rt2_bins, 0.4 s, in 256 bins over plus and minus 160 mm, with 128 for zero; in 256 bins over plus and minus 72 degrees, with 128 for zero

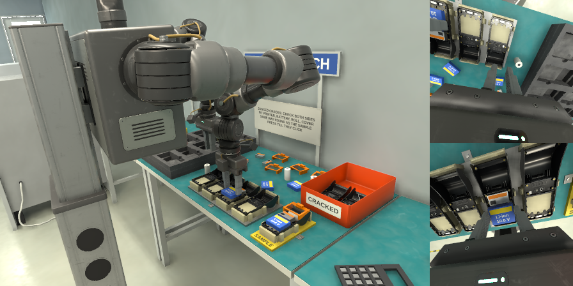R 340 -14 63, 1 1 -100, 10 -99 -1, 52. L 367 178 146, 0 0 -100, -10 99 0, 20. Base. Camera -121 -793 553, 44 83 -34, 87 -49 -8

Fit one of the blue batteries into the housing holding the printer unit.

0 128 128 121 128 128 128 153 128 128 128 128 128 128 210 128 128 128
